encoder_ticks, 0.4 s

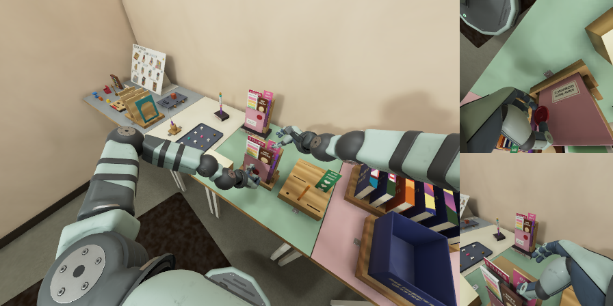R joints 134 10 36 101 7 12 22, 582 40 264, 9 66 -75, 100 -8 4, 50, tips 12 8 104, 20 70 105, 5 71 105, -9 34 55. L joints 91 46 66 122 20 37 146, 521 81 121, 96 -23 -15, 24 46 86, 17, tips 14 -18 91, 14 -58 92, 5 -38 53, -8 -36 47. Torso joints 737. Base. Camera 127 32 672, 61 26 -75, 39 -92 0
3572,2159,2456,3200,2126,2180,2295,50,12,8,104,20,70,105,5,71,105,-9,34,55,3083,2568,2800,3438,2278,2465,3711,17,14,-18,91,14,-58,92,5,-38,53,-8,-36,47,737,0,0,2048

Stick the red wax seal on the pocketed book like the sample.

3572,2159,2456,3201,2126,2180,2295,50,12,8,104,20,70,105,5,71,105,-9,34,55,3010,2553,2778,3409,2064,2524,3519,3,14,-22,89,15,-51,89,5,-37,53,-8,-36,46,737,0,0,2048
